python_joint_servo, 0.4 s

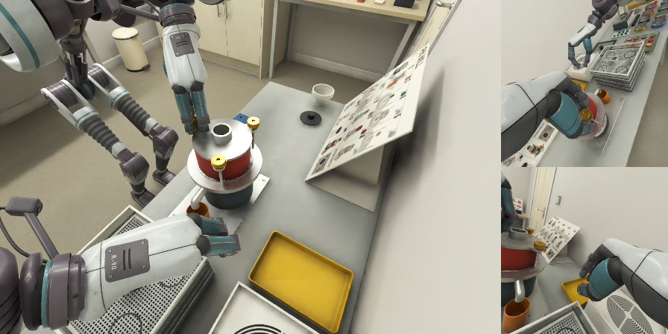R joints -40 115 70 83 153 -41 -52, 856 -357 181, 15 46 -87, 69 58 43, 15, tips 21 40 153, 30 76 154, 6 75 154. L joints 138 23 -88 111 73 -70 56, 671 -158 220, 0 -1 -100, -80 60 0, 36, tips 21 -30 153, 34 -86 155, 9 -86 154. Torso joints 288. Base. Camera 978 -442 540, -31 55 -77, 86 50 1
right.servo_j([-0.691, 2.010, 1.218, 1.443, 2.670, -0.709, -0.904])
right.gripper.move(0.015)
right.move_thumb(0.021, 0.040, 0.153)
right.move_index(0.030, 0.076, 0.154)
right.move_middle(0.006, 0.075, 0.154)
left.servo_j([2.405, 0.407, -1.528, 1.931, 1.279, -1.220, 0.972])
left.gripper.move(0.036)
left.move_thumb(0.021, -0.030, 0.153)
left.move_index(0.034, -0.086, 0.155)
left.move_middle(0.009, -0.086, 0.154)
torso.move(0.288)
base.move(0.000, 0.000, 0.000)

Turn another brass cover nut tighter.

right.servo_j([-0.685, 2.010, 1.217, 1.443, 2.667, -0.710, -0.899])
right.move_thumb(0.022, 0.040, 0.153)
right.move_middle(0.006, 0.076, 0.154)
left.servo_j([2.489, 0.262, -1.590, 1.908, 1.212, -1.597, 1.678])
left.gripper.move(0.037)
left.move_index(0.035, -0.087, 0.155)
torso.move(0.286)
